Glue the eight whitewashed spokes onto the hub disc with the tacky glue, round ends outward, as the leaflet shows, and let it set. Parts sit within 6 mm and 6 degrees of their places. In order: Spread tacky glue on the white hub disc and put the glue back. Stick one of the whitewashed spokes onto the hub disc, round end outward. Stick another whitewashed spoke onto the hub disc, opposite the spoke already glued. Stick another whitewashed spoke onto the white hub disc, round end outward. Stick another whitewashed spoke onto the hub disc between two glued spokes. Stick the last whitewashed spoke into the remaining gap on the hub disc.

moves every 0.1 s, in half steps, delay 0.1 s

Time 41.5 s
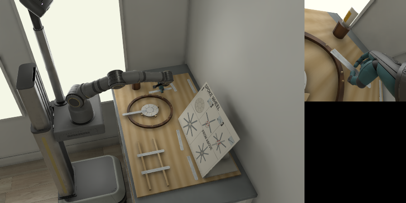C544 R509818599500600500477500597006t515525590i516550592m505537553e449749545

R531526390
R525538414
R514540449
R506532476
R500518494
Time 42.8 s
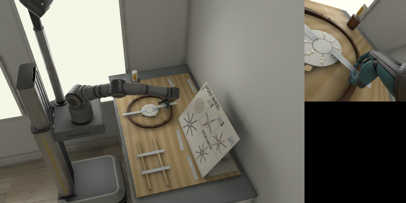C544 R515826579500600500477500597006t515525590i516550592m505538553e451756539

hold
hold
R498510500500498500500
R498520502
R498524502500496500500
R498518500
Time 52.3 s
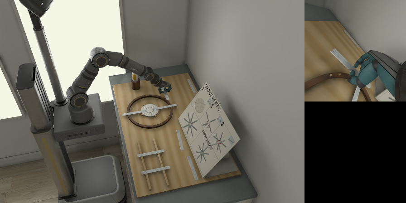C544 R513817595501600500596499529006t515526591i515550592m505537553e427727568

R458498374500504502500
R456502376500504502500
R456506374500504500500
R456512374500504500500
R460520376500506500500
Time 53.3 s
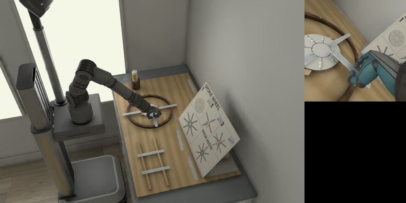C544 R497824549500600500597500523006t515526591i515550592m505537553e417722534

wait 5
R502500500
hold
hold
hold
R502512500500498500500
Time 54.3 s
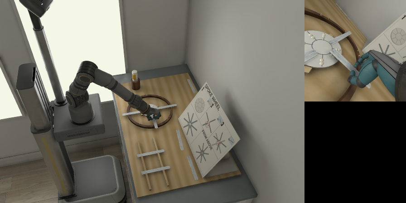C544 R497826549500600500597500523006t515526591i515550592m505537553e418723532

R502522500500496500500
R500526498
R500518498
R500510500
hold
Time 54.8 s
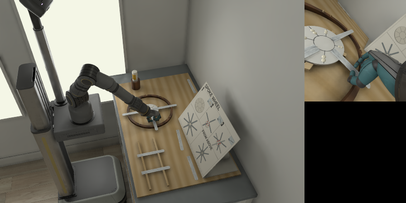C544 R497830549500600500597500525006t515525591i515550592m505537553e420725530

R500504500
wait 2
Rt500505498i501495498m500500499
Rt500502499i500498499m500500499
Rt500499500i500501500m500500501
Rt500498500i500502500m500500501
Rt500497500i500503500
Rt500497500i500503500
Rt499495500i499507500m500500501
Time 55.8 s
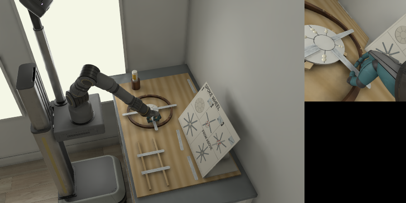C544 R497830549500600500597500525009t515523590i515552591m505537554e421726529

Rt499497500m500499504
Rm500499506
Rm500499506
R502498500m500500505
R500490500
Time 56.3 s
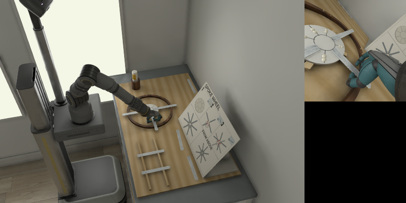C544 R497830549500600500597500525015t514519590i514558592m505536561e421726529

R498478498500502500500
R485464483500514500500
R475452464500530500500
R469450433500546500500
R471452407498556500500
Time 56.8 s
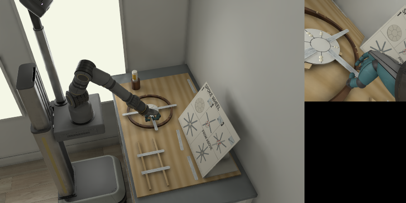C544 R493823543500600500599500510015t514519590i514558592m505536562e413720536

R481462390500560500500
R487468385500560500500
R493476381500562500500
R498480377500562500500
R504486374498562500500
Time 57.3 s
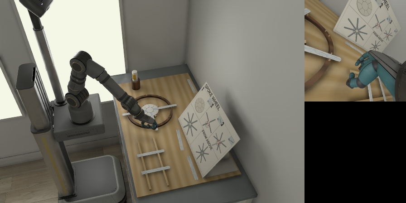C544 R491816518500600501593500464015t514519590i514558592m505536562e410717546

R506490370498562502500
R510494370498564502500
R514498371496564502500
R518502371496564502500
R524506373496562502500
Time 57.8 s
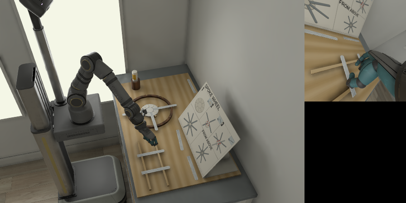C544 R493814490500600501566501425015t514519590i514558592m505536562e425723551

R530514378498562500500
R537522383498562500500
R546532405498556500500
R549540432498548500500
R537542465498532500500
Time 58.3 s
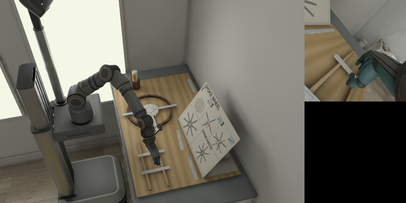C544 R501819467500600501527501404015t514519590i514558592m505536562e445742548

R521538486
R506524496
hold
hold
hold
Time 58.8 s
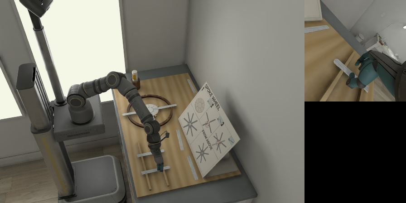C544 R503824465500600500520500402015t514519590i514558592m505536562e449748547

hold
R490504499
R480510496500496502500
R474518494
R474524494500494500500
R482526495
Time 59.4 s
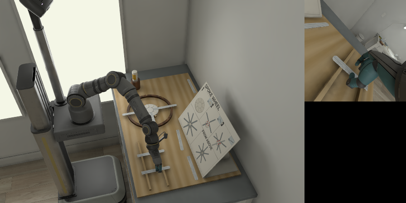C544 R500826465500600500522500402015t514519590i514558592m505536562e448747546

R492524499
R498516500
R500508500
hold
hold
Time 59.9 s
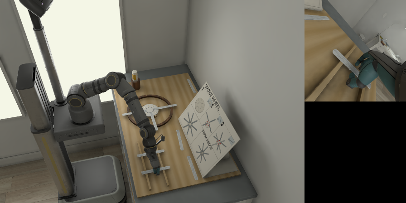C544 R499830464500600500523500403015t514519590i514558592m505536562e448748546

R500500500
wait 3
Rt500503500i500497500
Rt501505500i501495500
hold
Ri501495500
Rt500502500i500495500
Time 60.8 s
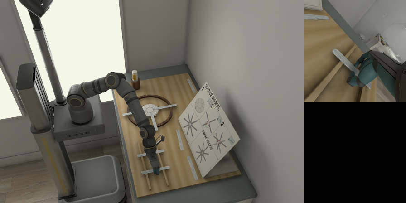C544 R498830464500600500523500403008t515524590i515553592m505536562e448748546

Rt500502500i500495500
Rt500502500i500495500
Rt500499500i500499500
Rt500501499i501498499
Rt500503498i501497498m500500498
Rm500500497
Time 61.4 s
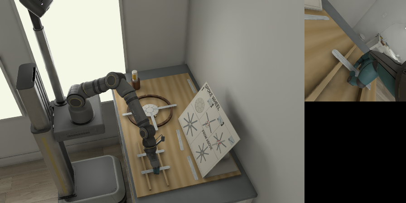C544 R499830464500600500523500403006t515525591i515550592m505536562e448748546

R500492500t500504498i500496498
R500480504500498500500t500505498i500495498m500500497
R498464524500490500500i501494497m500500497
R496454552500478500500t500506498i501493497
R493454586500468500500t501507497m500500497
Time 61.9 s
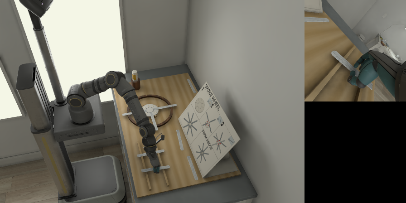C544 R498826466500600500527500404005t515525591i515550592m506537557e446743548

R489460612500460502500
R488470627500456502500
R488476633500456502500m500500498
R488482633502456500500
R487486635502456500500
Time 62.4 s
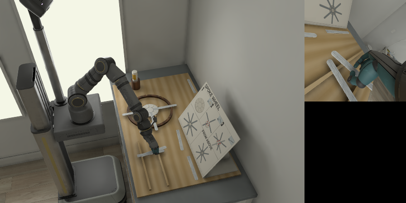C544 R496819492500600499555499416005t515525591i515549592m506537554e431728559

R488488633502454500500
R487490635500454502500m500501499
R488492633500456502500
R487496635500456500500
R487496635502456500500
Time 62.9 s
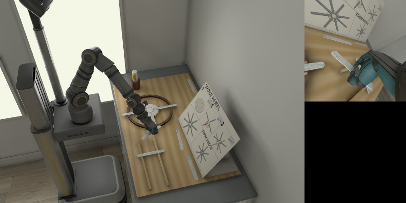C544 R493816522500600499580499440006t515525591i515549592m506538553e415720565

R487498635502456500500
R488498633502456502500
R487502635500454502500
R487502635502454500500
R487504635502454500500
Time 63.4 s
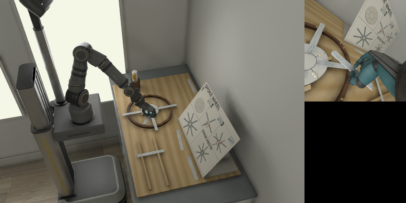C544 R490816552500600499595500470006t515525591i515549592m506538553e406718568

R488506633502456500500
R488510633500456500500
R488514633500456500500
R488518629502456500500
R489526613502460500500
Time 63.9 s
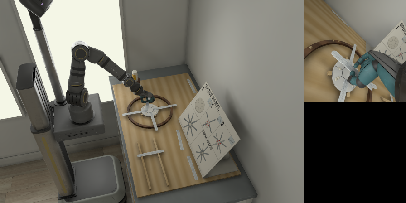C544 R487819582500600499600500504006t515525591i515549592m506538553e405718571

R493534590502466500500
R496536556502478500500
R498532524
hold
R500508498
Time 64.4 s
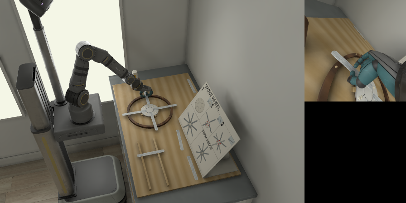C544 R486826597500600500597500523006t515525591i515549592m506538553e410721574

hold
hold
hold
R498510500500502502500
R496520500500504502500
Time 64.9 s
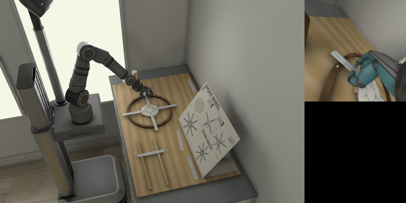C544 R485826597500600500597500523006t515525591i515549592m506538553e411721574

R498524500
R500518498
R500510498
R500504498
R500502500
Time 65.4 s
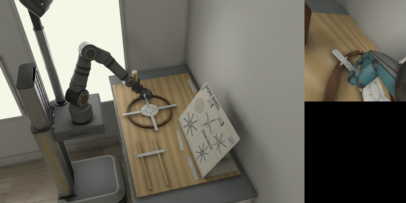C544 R485830597500600500598500521006t515525591i515549592m506538553e412722576

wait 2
R500498498
R500494498
R502492498500496500500
R502492498500492500500
R502498498500492500500
R502504498
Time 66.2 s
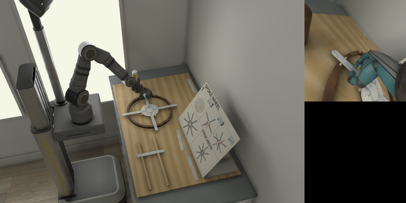C544 R485829597500600500597500524006t515525591i515549592m506538553e413721574

R502508500
R502508500
hold
hold
hold
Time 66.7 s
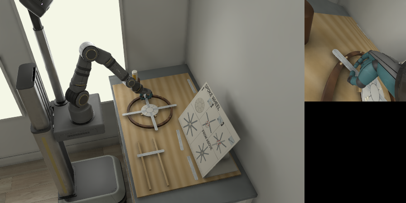C544 R485830597500600500597500525006t515525591i515549592m506538553e414722574

Rt500504498i501496498
Rt500500501i500499500
Rt500499500i500501500
Rt500498500i500502500
R500502498t500497500i500503500
Rt500496500i500504500
Rt499495500i499508500m500499504
Rt499498500m500499506
Rm500499507
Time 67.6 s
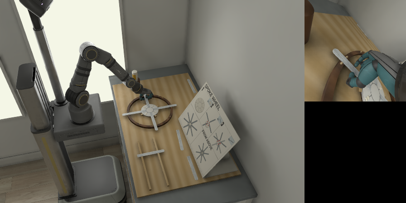C544 R485830597499600500597500525015t514519591i514557592m506537556e414722574

Rm500500505
R500494500m500500504
R500486500
R510470505502500498500
R525454512504500496500
